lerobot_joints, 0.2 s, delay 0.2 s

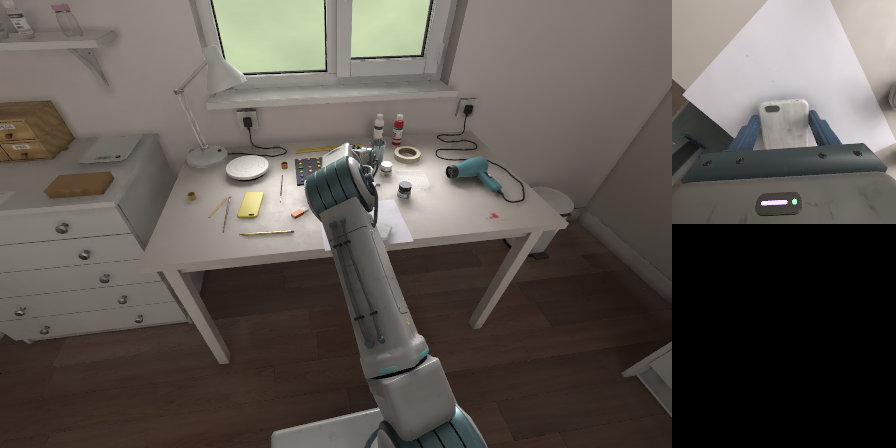R joints -12 59 -36 68 34 64 101, 702 -74 774, 0 0 -100, 81 -59 0, 69. Torso joints 403. Base. Head -11 42. Camera 6 134 1420, 72 -14 -67, -20 -98 0
{"j1.pos": -11.8, "j2.pos": 58.7, "j3.pos": -35.9, "j4.pos": 67.7, "j5.pos": 33.9, "j6.pos": 63.8, "j7.pos": 100.9, "grip.pos": 63, "t1.pos": 402.6, "forward.pos": 0.0, "left.pos": 0.0, "turn_left.pos": 0.0, "pan.pos": -11.3, "tilt.pos": 42.4}

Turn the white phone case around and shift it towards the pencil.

{"j1.pos": -11.3, "j2.pos": 54.4, "j3.pos": -32.1, "j4.pos": 72.9, "j5.pos": 29.7, "j6.pos": 61.4, "j7.pos": 77.2, "grip.pos": 60, "t1.pos": 403.0, "forward.pos": -0.1, "left.pos": 0.0, "turn_left.pos": 0.0, "pan.pos": -11.3, "tilt.pos": 42.4}
